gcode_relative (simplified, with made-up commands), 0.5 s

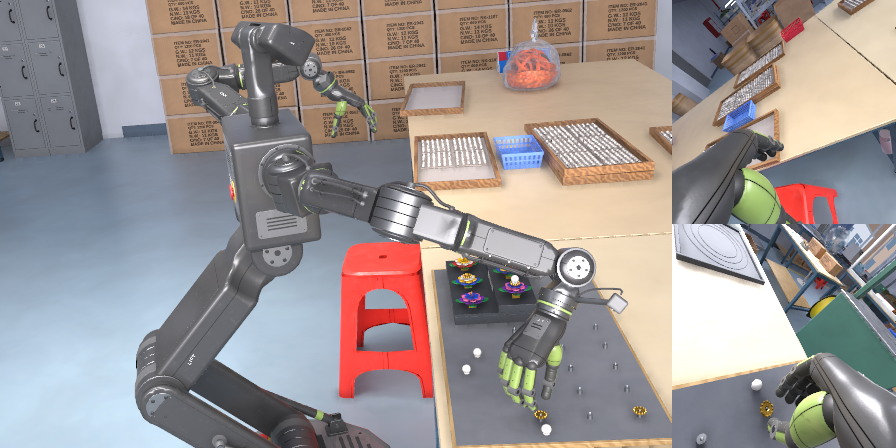R 346 -665 52, -1 -1 -100, -89 -45 1, 25, tips 15 27 125, 21 66 125, 4 67 125, -12 68 121, -28 69 109. L 314 455 254, 0 0 -100, -100 0 0, 96, tips 15 12 123, 21 -106 124, 4 -106 125, -13 -107 122, -28 -104 102. Base. Camera -153 -1725 815, 17 92 -35, 97 -21 -9

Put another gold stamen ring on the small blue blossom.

T1 G91 G1 X3.5 Y-9.1 Z-15.9 A0.0 B0.0 C0.0 S25.2
T2 G91 G1 X-0.3 Y0.3 Z-0.1
